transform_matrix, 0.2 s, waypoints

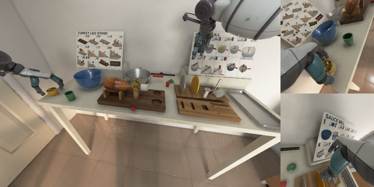R 889 -369 242, -1 -1 -100, 64 -77 0, 59, tips 21 4 153, 21 112 155, 9 54 93. L 791 603 37, 1 -1 -100, -71 70 -1, 78, tips 22 -9 153, 34 -107 155, 9 -108 154. Base. Head 0 36. Camera 264 0 397, 80 0 -59, 0 -100 0
right matrix: 0.772 0.636 -0.007 0.889 0.636 -0.772 -0.011 -0.369 -0.012 0.004 -1.000 0.242; gripper: 0.059; thumb: 0.021 0.004 0.153; index: 0.021 0.112 0.155; middle: 0.009 0.054 0.093
left matrix: -0.703 -0.711 0.010 0.791 -0.711 0.703 -0.005 0.603 -0.003 -0.011 -1.000 0.037; gripper: 0.078; thumb: 0.022 -0.009 0.153; index: 0.034 -0.107 0.155; middle: 0.009 -0.108 0.154
base: 0.000 0.000 0.000
head: -0.001 0.637

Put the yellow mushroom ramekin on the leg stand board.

right matrix: 0.771 0.636 -0.007 0.890 0.636 -0.772 -0.011 -0.370 -0.012 0.004 -1.000 0.242; thumb: 0.022 0.004 0.153; middle: 0.009 0.054 0.092
left matrix: -0.697 -0.717 0.002 0.792 -0.717 0.697 -0.005 0.603 0.003 -0.005 -1.000 0.037; gripper: 0.057; thumb: 0.022 -0.021 0.153; index: 0.034 -0.096 0.154; middle: 0.009 -0.097 0.154
head: 0.001 0.637
